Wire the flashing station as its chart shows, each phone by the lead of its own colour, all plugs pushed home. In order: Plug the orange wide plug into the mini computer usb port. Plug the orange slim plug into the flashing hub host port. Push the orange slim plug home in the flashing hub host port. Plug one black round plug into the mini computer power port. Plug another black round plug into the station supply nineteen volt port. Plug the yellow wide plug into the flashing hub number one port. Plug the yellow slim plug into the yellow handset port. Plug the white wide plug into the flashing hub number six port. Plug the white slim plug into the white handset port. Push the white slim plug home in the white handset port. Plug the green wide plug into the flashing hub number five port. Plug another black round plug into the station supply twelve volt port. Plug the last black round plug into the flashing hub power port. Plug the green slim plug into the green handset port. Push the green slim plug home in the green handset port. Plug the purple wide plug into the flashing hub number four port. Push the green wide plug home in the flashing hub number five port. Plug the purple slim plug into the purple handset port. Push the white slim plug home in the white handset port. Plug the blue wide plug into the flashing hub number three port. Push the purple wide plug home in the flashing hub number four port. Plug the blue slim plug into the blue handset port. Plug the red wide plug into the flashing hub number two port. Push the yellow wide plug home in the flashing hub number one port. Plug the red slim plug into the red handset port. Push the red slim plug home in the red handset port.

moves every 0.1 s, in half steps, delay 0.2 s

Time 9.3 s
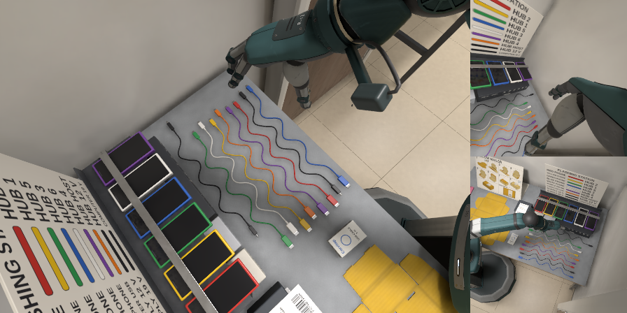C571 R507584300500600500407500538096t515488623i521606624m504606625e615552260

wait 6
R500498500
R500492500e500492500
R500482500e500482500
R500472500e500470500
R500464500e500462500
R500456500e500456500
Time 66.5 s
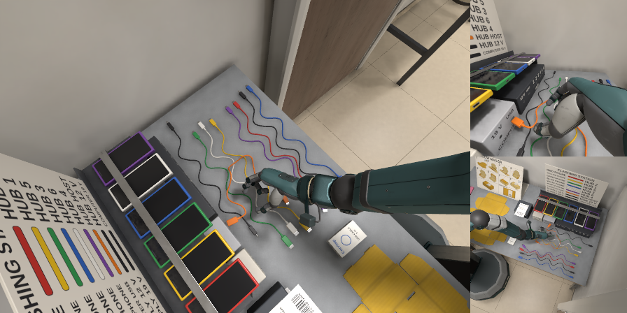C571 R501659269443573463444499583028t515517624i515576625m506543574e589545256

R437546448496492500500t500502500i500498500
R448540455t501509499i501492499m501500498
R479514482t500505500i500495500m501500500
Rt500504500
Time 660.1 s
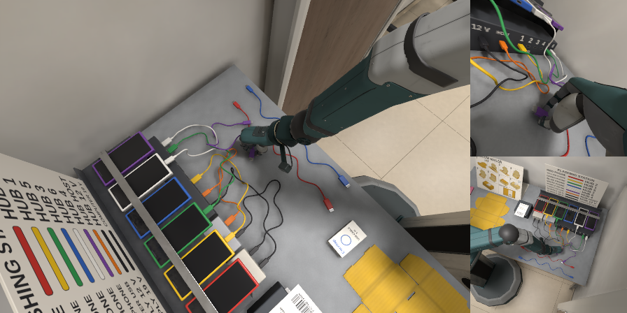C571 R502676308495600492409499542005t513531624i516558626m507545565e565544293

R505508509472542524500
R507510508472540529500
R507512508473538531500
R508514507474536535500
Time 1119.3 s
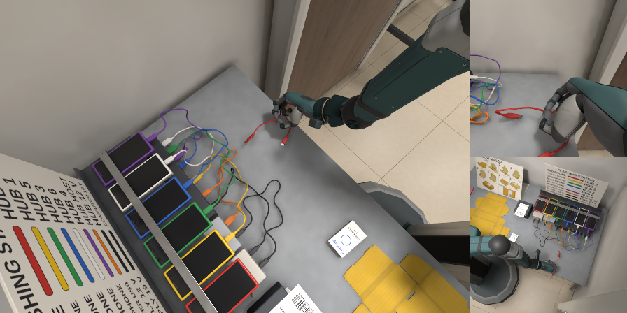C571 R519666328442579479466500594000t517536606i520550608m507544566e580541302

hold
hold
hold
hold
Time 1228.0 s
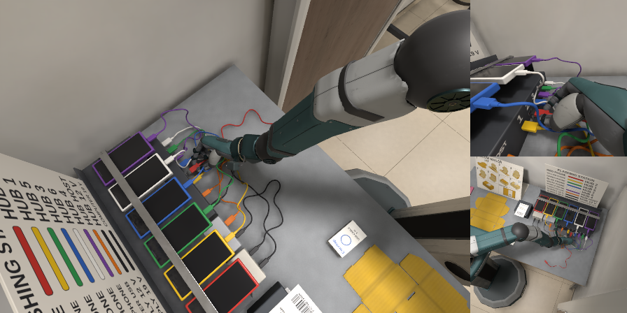C571 R462669295439565455442503582003t515535624i515561625m507545563e552558290

R493506499
hold
R497500499
hold
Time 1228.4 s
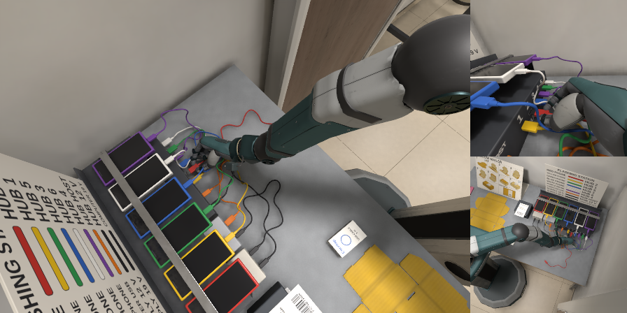C571 R461670295439565455442503581003t515535624i515561625m507545563e552559290

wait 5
R497500499
R496500497
R495500496500498500500
hold
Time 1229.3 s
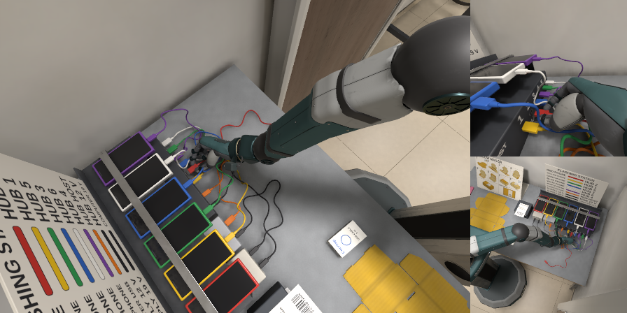C571 R461670295439565455442503581003t515535624i515561625m507545563e552559290

R496500497
R496500497
hold
hold
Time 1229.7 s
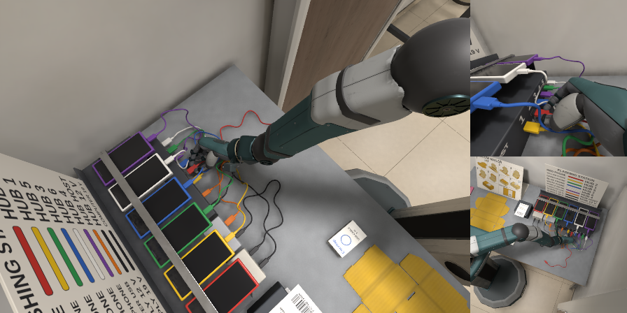C571 R460670294439565454442502581003t515535624i515561625m507545563e552560290

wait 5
R496498497
hold
R495500496
hold
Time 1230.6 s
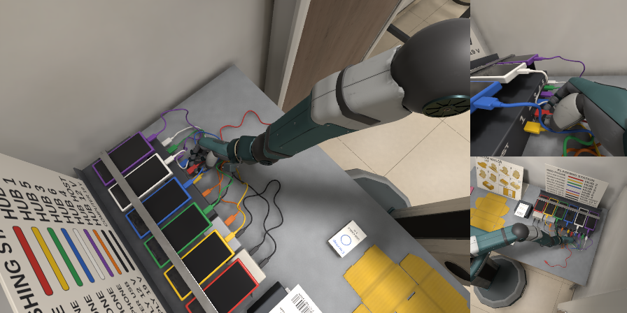C571 R460670294439565454442503581003t514535624i515561625m507545563e552560290

R495500496
hold
hold
hold
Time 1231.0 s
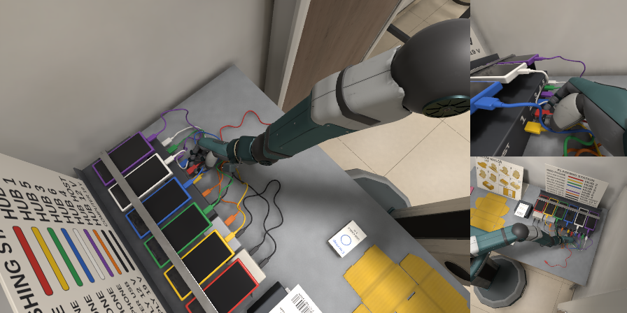C571 R460670294439565454442503581002t514536624i515561625m507545563e552560290

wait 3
R495500496
hold
R494500494
R493502492500498500500
hold
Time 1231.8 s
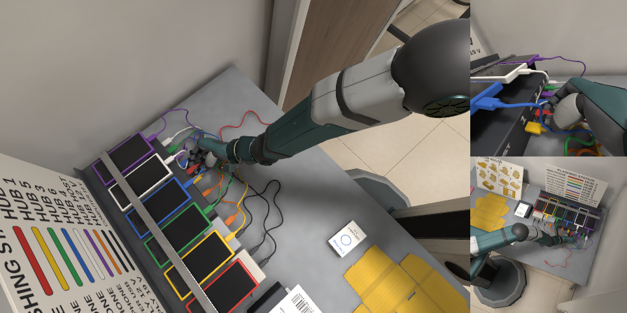C571 R460670294439565454441503581002t513536624i515561625m507545563e552560290

hold
hold
hold
hold
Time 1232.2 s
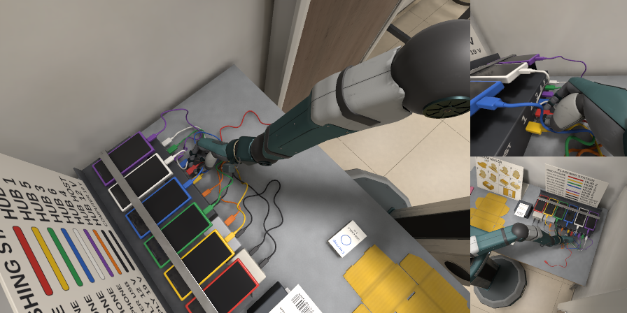C571 R460670293440565454441503581002t513536623i515561625m507545563e552560289

R495500496
hold
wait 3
R493502495
hold
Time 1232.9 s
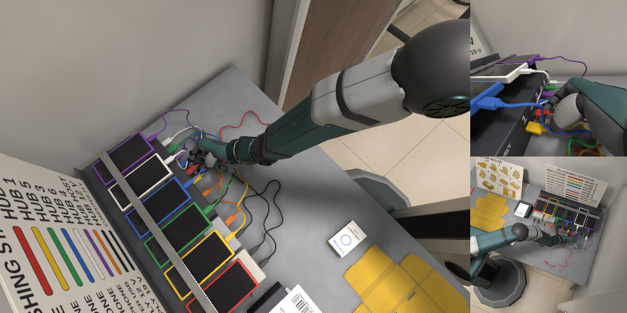C571 R460670293440565454441503581002t513536623i515561625m507545563e552560289

R492502493
hold
hold
hold
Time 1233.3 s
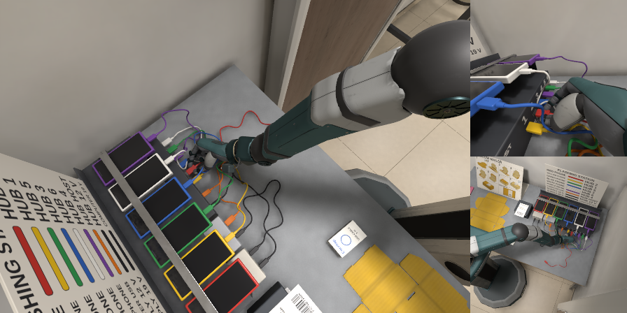C571 R460670293440565454441503581002t513536623i515561625m507545563e552560289

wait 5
Rt504515495i503482494
Ri503481493
Rt504516494
hold
R492502493
hold
hold
R492502493
hold
hold
hold
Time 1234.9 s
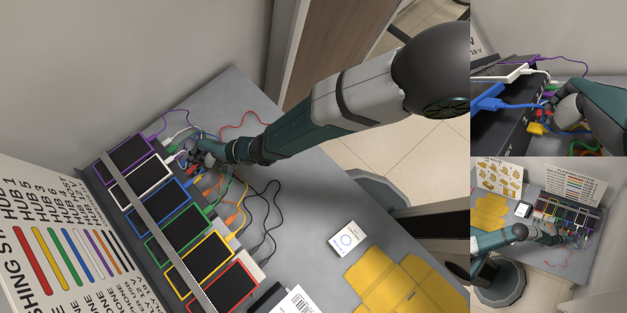C571 R459670293440565454441503581002t512537623i515561625m507545563e551560289

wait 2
R494502494t505513496i503483494
R498500496t505512497i503485495
R499500498t504511497i502486495
R499500498t504510497i502487496
R499500498
Rt503509497
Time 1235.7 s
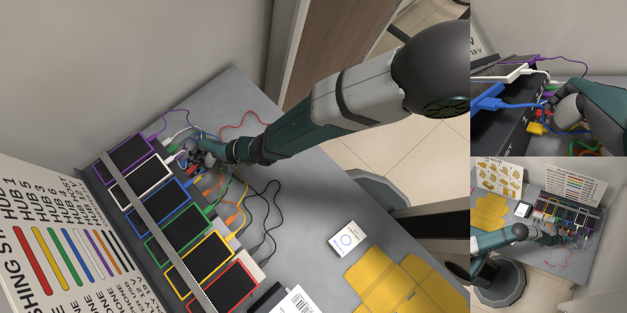C571 R459670293440565454441503581002t513536623i516561626m507545563e551560289

Ri502488496
hold
R499502498500500500500t503509498
Rt503505499i501491498m499500502
R499500498t502499500i500497499m499498507
Rt502495501i500502500m499499507
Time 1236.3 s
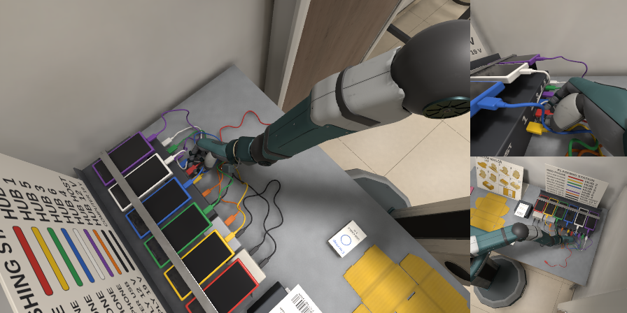C571 R460670293440565454441503581002t513536624i515561625m507545563e551560289

Rt502494501m500499509
Rt502494501i500502500
Rt502494501m500499504
Rt501493501m500500502
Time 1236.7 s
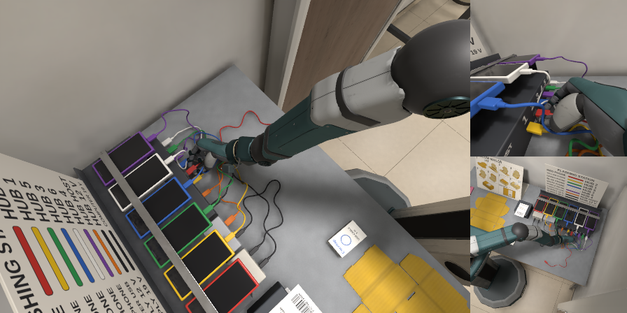C571 R460670293440565454441503581004t514534624i515563625m506544570e551560289

R499500498
Rt500493501
Rt499493501
Rt499493501
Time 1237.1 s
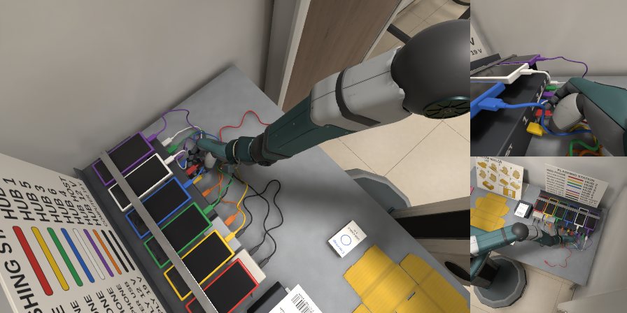C571 R459670293440565454441503581006t516532624i515563625m506543574e551560289

Rt499492501
Ri499502500
Rt498492502
hold
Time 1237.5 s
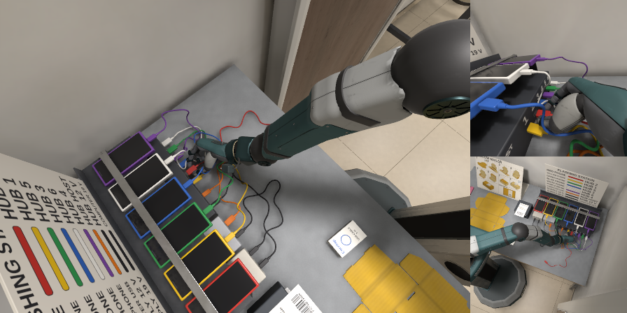C571 R459669293440565454441503581007t516531624i515563625m506544574e552560289

hold
hold
Rt499492501
R502500499
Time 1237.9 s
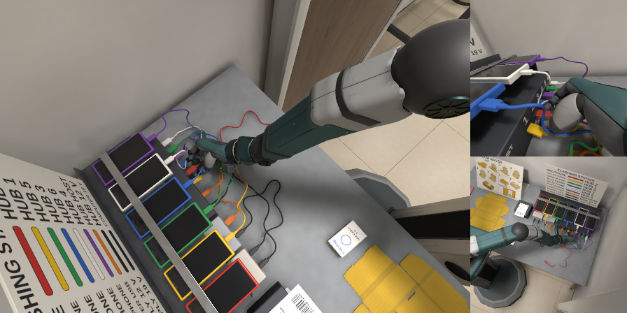C571 R459669293440565454441503581008t515531624i515563625m506544574e552560289

R500498500
R501496502
R505496504t500493501
R509498509500502500500
R513500511
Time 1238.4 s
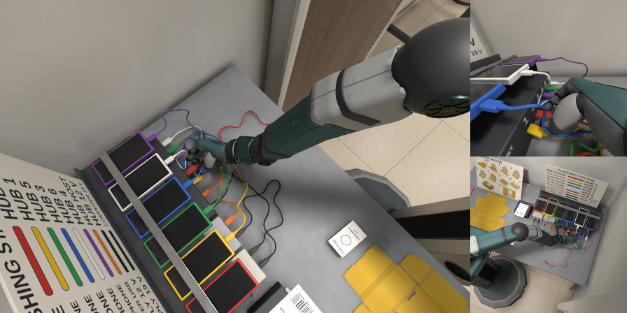C571 R459669293440565454441503581009t514530624i515564625m506544574e552559289

R516502512500502500500
R516504512500502500500t499498500i500499500
R515506510500502500500t499499500
R512508509500502500500t499501500
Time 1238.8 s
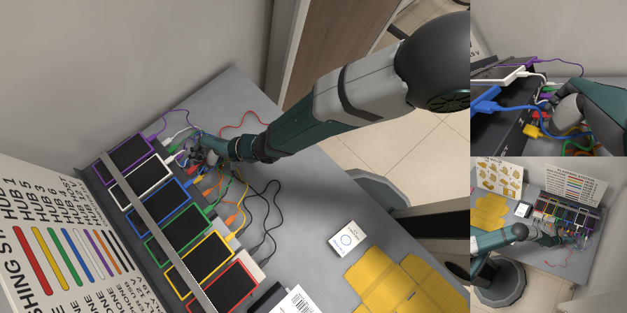C571 R461669295439565455442503582013t515526625i515564625m506544575e552558290

R509510509t500502500
R506510506t500504499
Rt500504499
hold
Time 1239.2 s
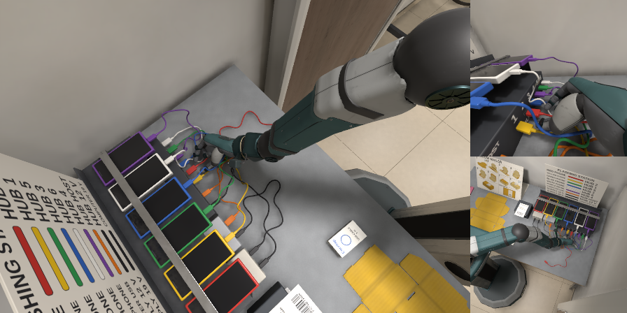C571 R464670297438565456443502582013t515526625i515563625m506544575e552558292

hold
Rt500501500
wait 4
R500500500505496497500
R498500501508494493500
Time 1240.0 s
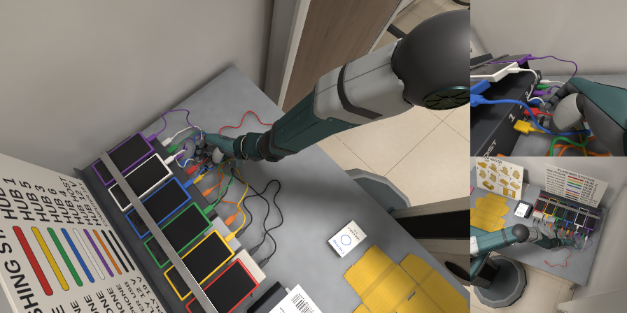C571 R464671297438565456443502582008t515530624i515563625m506544575e552559292

R497498499511492492500
R497498499511492492500
hold
hold
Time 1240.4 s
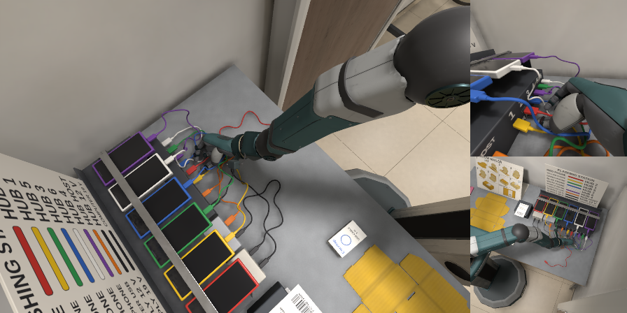C571 R464671297443570457440500580008t515530624i515563625m506544575e552558292

hold
Rt500505500i500496500
hold
Ri501495500
Rt500504500i501495500
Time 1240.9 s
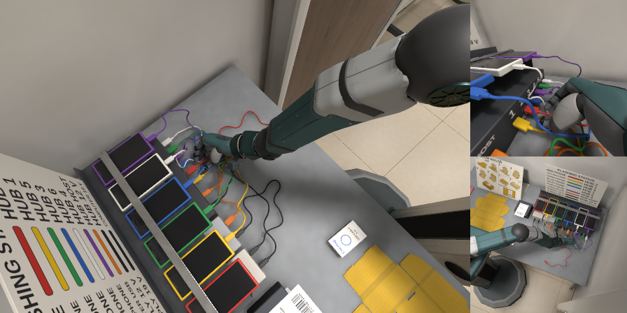C571 R464671297445572458439500579006t515532624i515562625m506544575e552557292

Rt501504499i501495499m500500499
Rt500502500i500498500m500500499
Rt501506498i501494498
Rt500499500i500501500m500500501
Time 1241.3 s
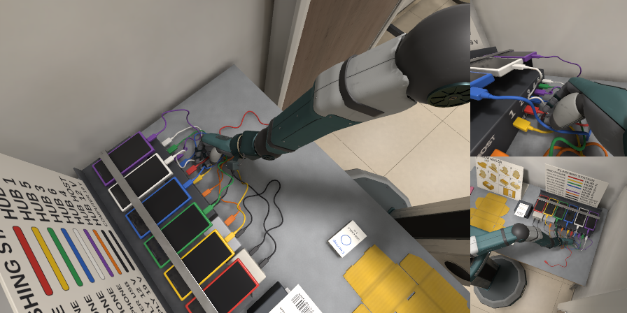C571 R464671297445572458439500579000t516537624i516556625m506544574e552557292

Rt500505498i501495498m500500499
Rt500509497i501491497m500500497
Rt501515495i502485494
Rm500500497
Rt500507498i501493498m500500497
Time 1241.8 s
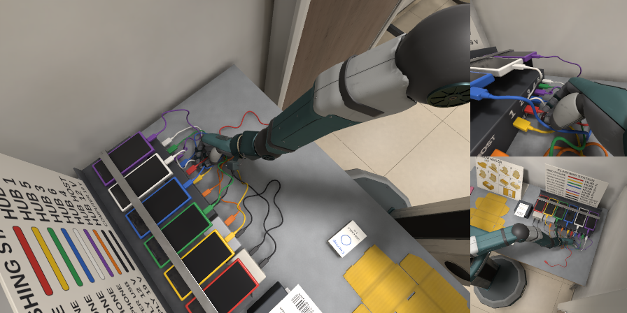C571 R464671297445572458439500579000t516539623i516554624m506544572e552557292

Rt500503499i501496499m500500497
R496500497m500500497
R495500496500498500500t500503499i501497499m500500497
R494498494t500503499i500498499
R493498495i500497499
